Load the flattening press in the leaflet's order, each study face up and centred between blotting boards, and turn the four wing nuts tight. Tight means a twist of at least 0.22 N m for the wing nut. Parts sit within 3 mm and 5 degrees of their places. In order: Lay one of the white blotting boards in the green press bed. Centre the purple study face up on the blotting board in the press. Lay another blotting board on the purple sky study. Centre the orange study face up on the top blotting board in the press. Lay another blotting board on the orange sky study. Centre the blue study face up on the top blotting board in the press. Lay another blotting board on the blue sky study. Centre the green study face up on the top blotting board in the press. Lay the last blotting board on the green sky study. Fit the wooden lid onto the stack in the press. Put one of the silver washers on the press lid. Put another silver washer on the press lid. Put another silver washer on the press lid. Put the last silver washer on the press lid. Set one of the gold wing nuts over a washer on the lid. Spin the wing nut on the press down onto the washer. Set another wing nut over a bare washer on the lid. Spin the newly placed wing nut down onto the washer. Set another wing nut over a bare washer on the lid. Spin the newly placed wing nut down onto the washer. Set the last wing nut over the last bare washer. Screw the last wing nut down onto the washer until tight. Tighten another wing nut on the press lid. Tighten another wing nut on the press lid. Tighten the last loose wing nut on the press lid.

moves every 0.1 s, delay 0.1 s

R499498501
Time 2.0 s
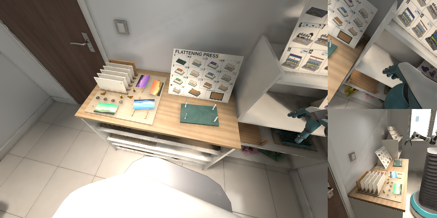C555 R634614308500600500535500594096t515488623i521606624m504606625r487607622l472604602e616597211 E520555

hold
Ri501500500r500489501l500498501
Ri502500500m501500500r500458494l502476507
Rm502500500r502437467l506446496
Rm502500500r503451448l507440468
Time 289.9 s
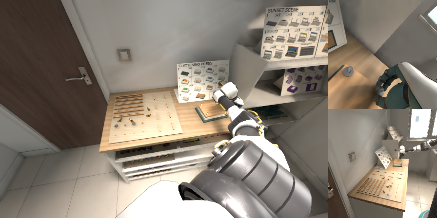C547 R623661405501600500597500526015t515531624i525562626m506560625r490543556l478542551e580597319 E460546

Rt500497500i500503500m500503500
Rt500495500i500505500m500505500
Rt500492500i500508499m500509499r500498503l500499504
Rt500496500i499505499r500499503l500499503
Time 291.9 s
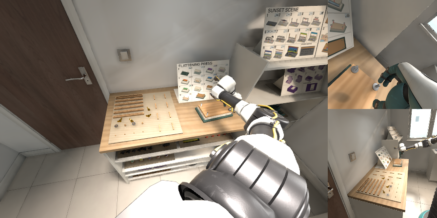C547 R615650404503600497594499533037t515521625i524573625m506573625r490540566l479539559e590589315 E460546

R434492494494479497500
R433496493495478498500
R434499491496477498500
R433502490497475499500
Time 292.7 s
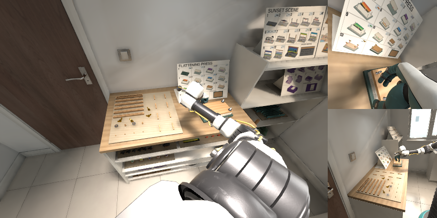C547 R559650398513599492552500586037t515521625i524573625m506573625r490540566l479539559e581606310 E460546

R435508489499476504500
R434508489498476504500
R436507490498477503500
R434507489498477503500
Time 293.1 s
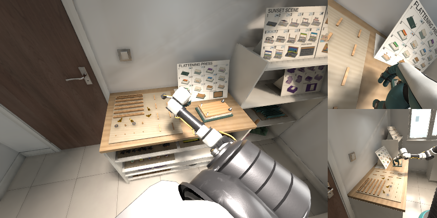C547 R532653394511599494519503598037t515521625i524573625m506573625r490540566l479539559e566619306 E460546

R435506489498477503500
R434506489497476504500
R435507489497476504500
R436508489498476503500
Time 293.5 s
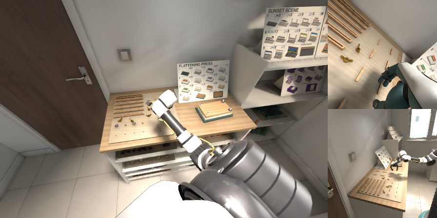C547 R506656391508599494486507599037t515521625i524573625m506573625r490540566l479539559e546627302 E460546

R435508488499476503500
R435508488500476504500
R436508487500476505500
R439508487502477505500
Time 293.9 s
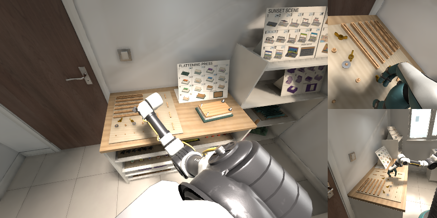C547 R482660387507600495457508590037t515521625i524573625m506573625r490540566l479539559e527629300 E460546

R445507488503479505500
R458505489503484504500
R472502492502490503500
R487500495501495502500
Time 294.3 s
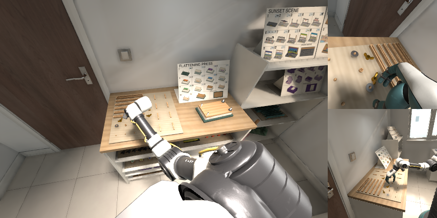C547 R460664383502600499433502574037t515521625i524573625m506573625r490540566l479539559e515627298 E460546

R496499498
hold
hold
R500498499
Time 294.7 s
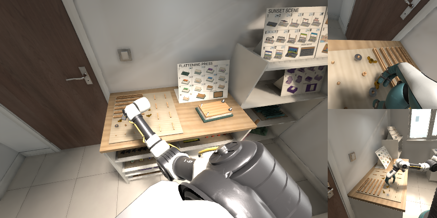C547 R456664382500600499429501571037t515521625i524573625m506573625r490540566l479539559e513627297 E460546

hold
R500498500
R501498500
hold
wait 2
